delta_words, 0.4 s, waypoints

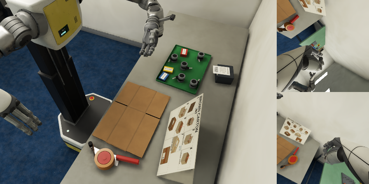R -381 584 341, 0 100 0, 90 0 -43, 28, tips 25 79 111, 26 123 130, 7 122 134, -12 121 129. L 40 553 689, -20 -68 -71, 11 -73 67, 26, tips 25 -79 111, 26 -119 132, 7 -122 134, -12 -121 129. Base. Camera 1992, -1 80 60, 100 1 0

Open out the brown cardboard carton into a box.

R down 1 tipaway 0 close 1t500500499i500500499m500500500r500500500 L right 142 down 163 away 93 tipaway 3 ccw 25 tipleft 60 open 1t500500500i500496498m500500500r500500500 B499500500
